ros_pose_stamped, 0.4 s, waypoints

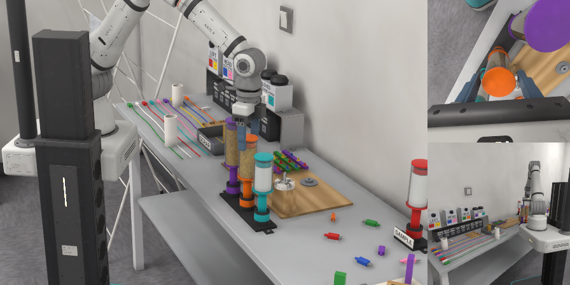R -133 -511 213, 0 0 -100, 94 -35 0, 65. Base. Camera -1940 -694 919, 92 14 -36, 15 -99 0
pose: {position: {x: -0.1331, y: -0.5109, z: 0.2125}, orientation: {x: 0.822, y: 0.570, z: 0.001, w: 0.002}}
gripper: {position: 0.0653}
base: {forward: 0.0000, left: 0.0000, turn_left: 0.000}

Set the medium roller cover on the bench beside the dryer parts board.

pose: {position: {x: -0.1334, y: -0.5110, z: 0.2141}, orientation: {x: 0.822, y: 0.570, z: 0.001, w: 0.002}}
gripper: {position: 0.0495}
base: {forward: 0.0001, left: 0.0000, turn_left: 0.000}
